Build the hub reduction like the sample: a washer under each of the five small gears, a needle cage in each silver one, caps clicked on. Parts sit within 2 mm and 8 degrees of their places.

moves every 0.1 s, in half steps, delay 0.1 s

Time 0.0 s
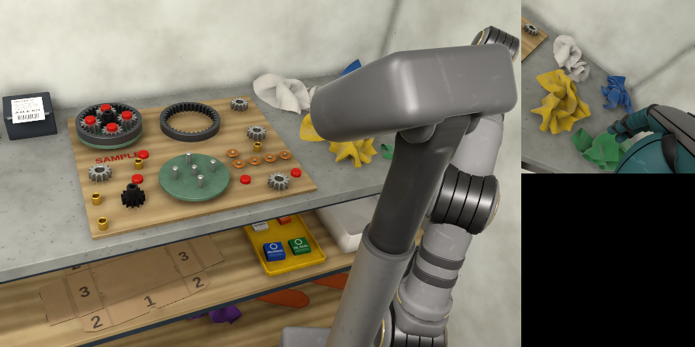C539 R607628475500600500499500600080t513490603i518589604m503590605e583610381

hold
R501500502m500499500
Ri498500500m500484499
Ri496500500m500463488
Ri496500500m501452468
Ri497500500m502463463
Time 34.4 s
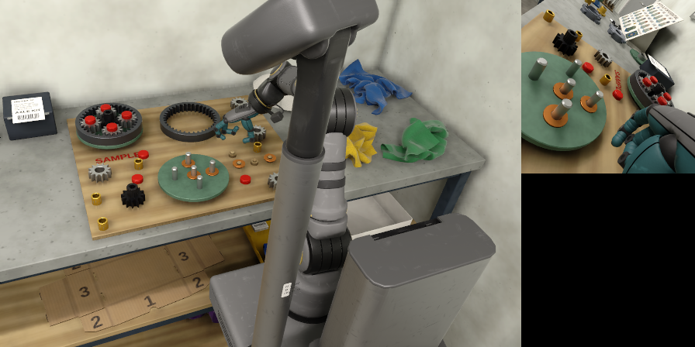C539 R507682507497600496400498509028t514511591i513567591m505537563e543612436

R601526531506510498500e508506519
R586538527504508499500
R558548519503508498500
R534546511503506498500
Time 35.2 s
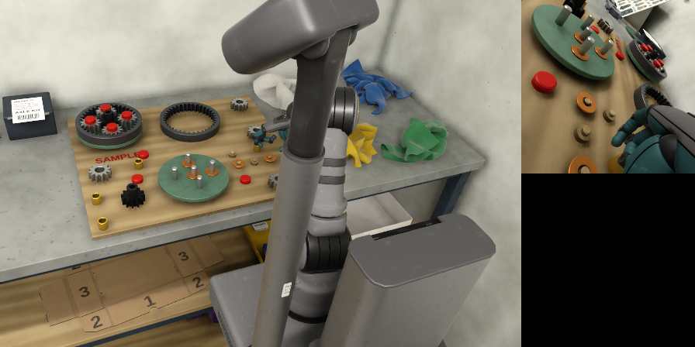C539 R527692513498600501401498516028t514511591i513567591m505537563e544614441

R500518500
R498534501
R499544503
R499538503
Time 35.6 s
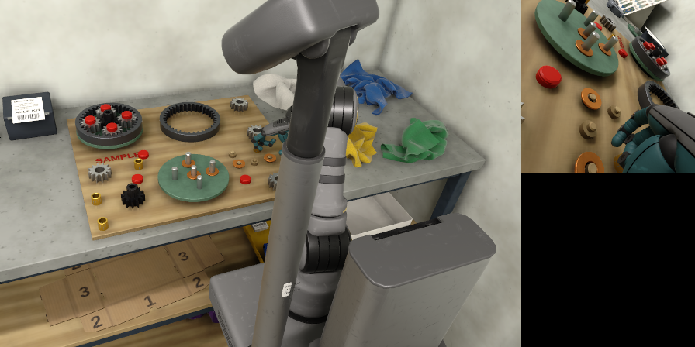C539 R526696513498600501401498516028t514512591i513567591m505537563e544615443

R500524500
hold
hold
Rt500502499i500497500
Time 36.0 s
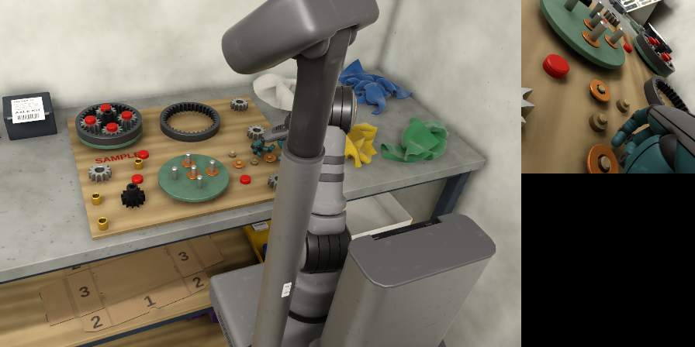C539 R526699513498600501401498516028t514512591i513567591m505537563e544615444

Rt500506499i500495500
hold
Rt500504500i501495500
Ri501495500
Ri500495500
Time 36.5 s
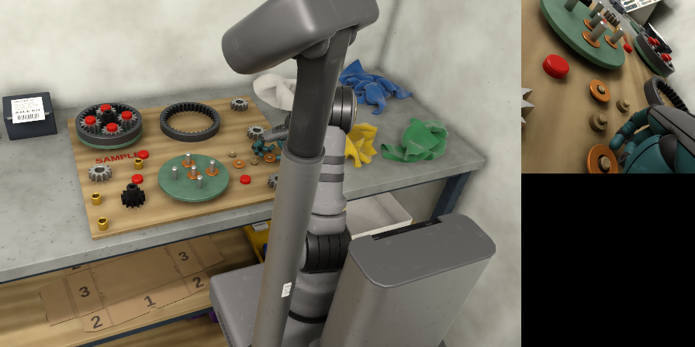C539 R526699513498600501401498516019t514517590i514561591m505537563e544615444

Rt500496500i501495500
Rt500499500i500499500
Rt500503499i500498499m500500498
Rm500500497
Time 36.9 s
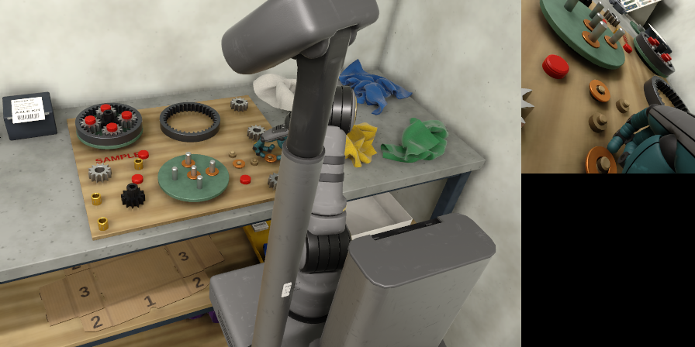C539 R526699513498600501401498516019t513516590i514558591m505537562e544615444

Rt500505499i500496499
Ri501495499m500500497
Ri501494498
Rt500504499i501493498m500500497
Rt500505499
hold
